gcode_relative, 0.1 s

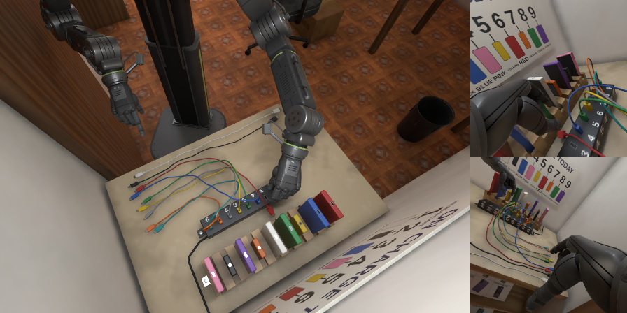R 407 81 142, 18 24 -96, 88 39 26, 60, tips 13 -11 103, 13 88 104, 5 36 63, -9 33 56, -18 33 50. L 557 472 128, 29 -25 -93, -96 -9 -27, 15, tips 13 -21 105, 13 -60 106, 5 -37 62, -8 -34 55, -18 -33 50. Base. Camera 763 405 759, -42 -6 -90, -16 99 1

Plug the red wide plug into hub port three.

T1 G91 G1 X0.0 Y0.0 Z0.0 A0.0 B0.0 C0.0 S60.3
T2 G91 G1 X1.1 Y0.3 Z-0.5 A2.7 B0.2 C-2.8 S14.9
